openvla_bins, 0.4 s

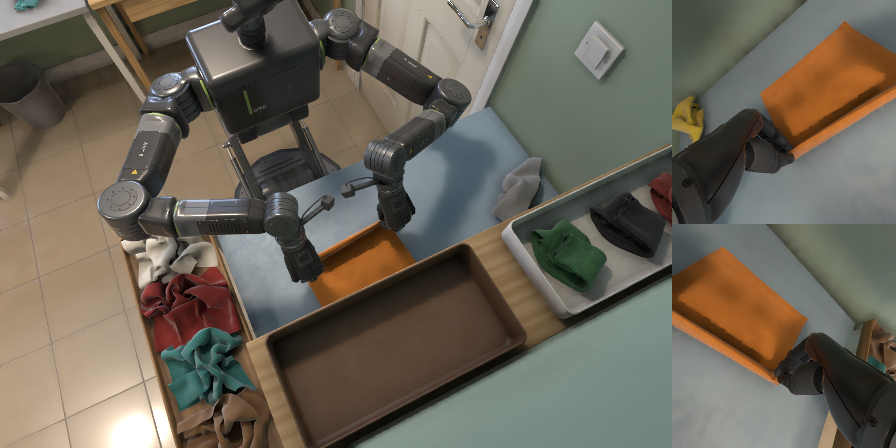R -66 98 1023, -11 17 98, 50 86 -10, 0, tips 12 45 124, 21 49 125, 4 54 126, -13 47 121, -28 49 110. L 122 -9 1064, -11 17 98, -50 -86 10, 0, tips 15 -37 126, 20 -52 126, 4 -52 126, -12 -47 122, -28 -49 109. Base. Camera 1043, -3 -40 -92

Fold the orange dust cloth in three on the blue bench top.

137 145 127 151 115 131 0 128 128 128 128 128 128 128 128 128 128 128 128 128 128 128 138 145 127 151 116 133 0 128 128 128 128 128 128 128 128 128 128 128 128 128 128 128 128 128 128
